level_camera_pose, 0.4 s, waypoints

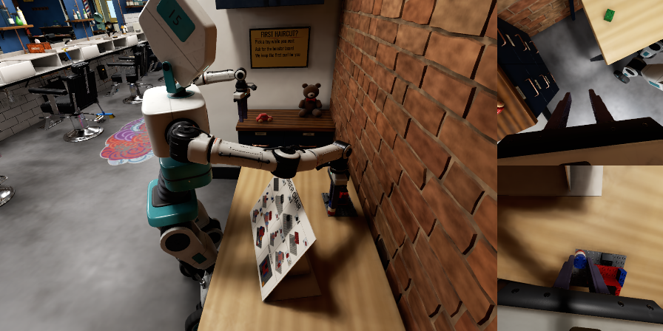R 326 751 880, 0 100 0, 5 0 100, 30. L -59 600 1503, 0 100 0, -42 0 -91, 44. Base. Camera 819, -2 53 85, 100 5 0
R582688470500600500505500600030 L485650626500600500458500409044 B500500500

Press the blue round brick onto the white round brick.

R581688470500600500505500600000 L485650626500600500459500409044
